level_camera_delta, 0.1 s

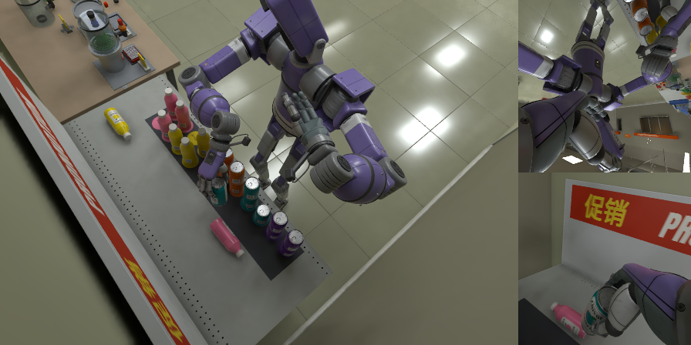R -68 973 394, 17 93 -34, -64 -16 -76, 50, tips 15 13 124, 21 78 125, 5 79 125, -13 71 121. L 116 608 484, -51 -35 79, -31 -78 -54, 77, tips 15 -1 125, 21 -92 125, 4 -93 126, -12 -93 122. Base. Camera 1214, 6 90 42, 100 -7 0

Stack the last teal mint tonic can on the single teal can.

R550500479504486503485t502530493i499483497m501489497r500497500 L500500500t500500500i500500500m500500500r500500500 B500500500
